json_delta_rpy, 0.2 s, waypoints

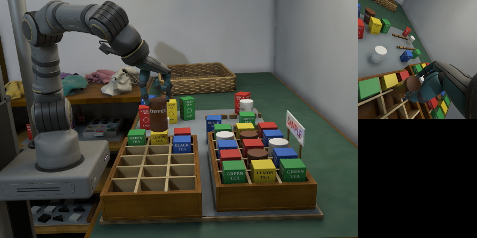R 399 -204 191, 0 0 -100, 86 51 0, 25, tips 13 13 104, 13 64 105, 5 37 54. Base. Camera 476 -1046 415, -3 95 -31, 100 2 -4

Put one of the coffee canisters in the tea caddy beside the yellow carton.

{"arm": {"position": {"x": -4.3, "y": -16.8, "z": -32.2}, "rotation": {"roll": -0.4, "pitch": -0.4, "yaw": 1.4}, "grip": 0.13, "thumb": {"thumb_x": 0.3, "thumb_y": 7.8, "thumb_z": -1.0}, "index": {"index_x": 0.7, "index_y": -7.3, "index_z": -0.9}, "middle": {"middle_x": 0.0, "middle_y": 0.0, "middle_z": -0.1}}, "base": {"forward": 0.0, "left": 0.1, "turn_left": 0.0}}
